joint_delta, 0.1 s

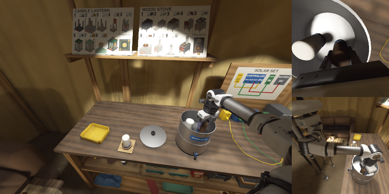R joints 57 106 -100 84 -72 82 164, 796 -162 176, -1 0 -100, 63 -77 -1, 47. Torso joints 665. Base. Camera 255 29 677, 80 27 -54, 32 -95 0

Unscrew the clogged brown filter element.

R500499502500499502480490 B500500500
